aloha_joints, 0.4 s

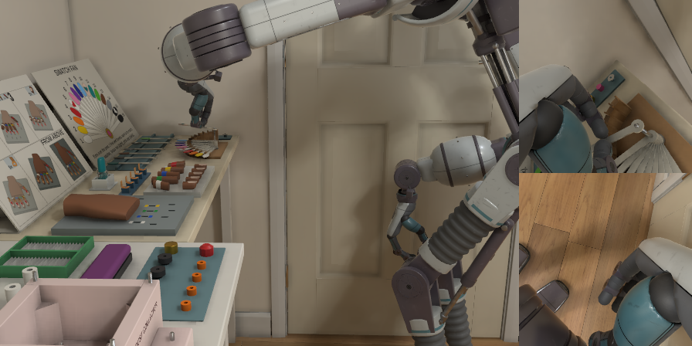R joints -9 13 -16 108 3 -75 8, 166 -155 446, -62 -13 -77, 75 17 -63, 37, tips 21 29 153, 30 87 155, 6 87 154. L joints 90 54 -80 98 86 -45 -33, 745 192 851, 15 4 -99, -37 93 -1, 0, tips 24 -46 133, 27 -70 135, 9 -54 86. Torso joints 462. Base. Camera -383 1488 1204, 55 -79 -28, -82 -57 -2
[1.578, 0.937, -1.397, 1.709, 1.504, -0.782, -0.574, 0.00, 0.024, -0.046, 0.133, 0.027, -0.070, 0.135, 0.009, -0.054, 0.086, -0.151, 0.229, -0.287, 1.893, 0.045, -1.306, 0.135, 0.31, 0.021, 0.029, 0.153, 0.030, 0.087, 0.155, 0.006, 0.087, 0.154, 0.462, 0.000, 0.000, 0.000]

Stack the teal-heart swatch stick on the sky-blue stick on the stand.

[1.573, 0.936, -1.397, 1.705, 1.504, -0.779, -0.580, 0.00, 0.025, -0.048, 0.132, 0.027, -0.068, 0.134, 0.009, -0.054, 0.085, -0.151, 0.229, -0.287, 1.893, 0.045, -1.307, 0.135, 0.31, 0.022, 0.029, 0.153, 0.030, 0.087, 0.154, 0.006, 0.087, 0.154, 0.462, 0.000, 0.000, 0.000]
